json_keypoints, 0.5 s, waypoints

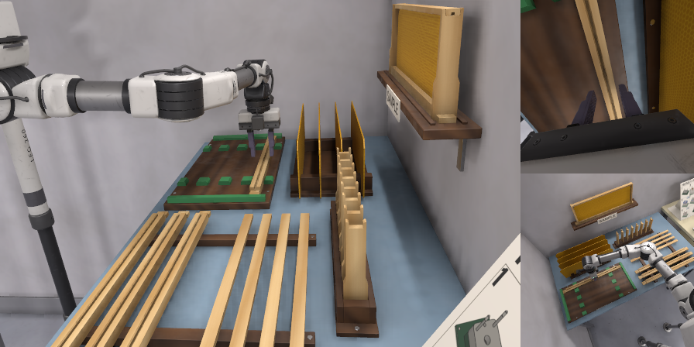R 705 354 61, 1 0 -100, 100 0 1, 41. Base. Camera 872 -815 458, -14 92 -36, 99 12 -7
{"arm": {"points": [703.6, 353.0, 180.7, 674.2, 353.7, 60.4, 735.6, 353.4, 61.1]}, "base": [0.0, 0.0, 0.000]}

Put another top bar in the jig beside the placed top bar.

{"arm": {"points": [670.2, 169.2, 189.5, 640.5, 169.9, 69.2, 701.9, 169.7, 69.8]}}
